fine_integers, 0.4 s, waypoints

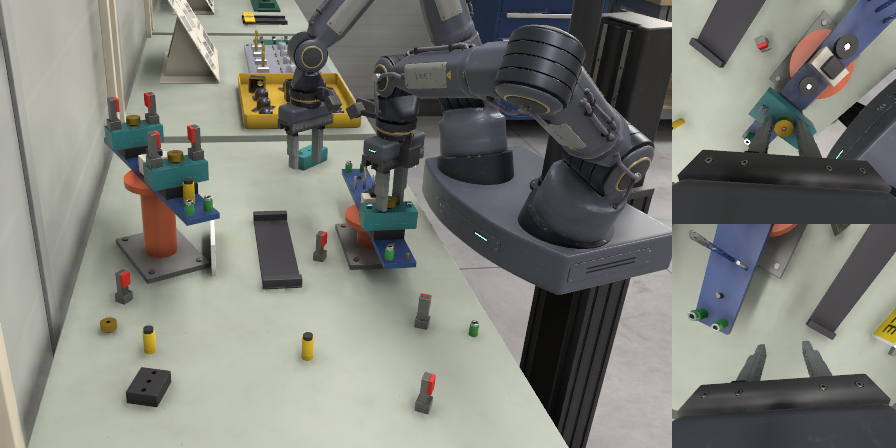R 393 -279 971, 0 0 -100, 94 33 0, 52. L 351 11 1000, 0 0 -100, -93 -36 0, 33. Base. Camera 937 1017 1536, -39 -80 -45, -91 41 4
39281,-27907,97133,-18193,-25571,27,5181,35067,1099,99985,-25924,17730,39,3324,0,0,0

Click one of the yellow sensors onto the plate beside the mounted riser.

39287,-27899,97139,-18194,-25573,32,5182,35405,1408,102741,-26362,17082,71,3324,-6,2,2
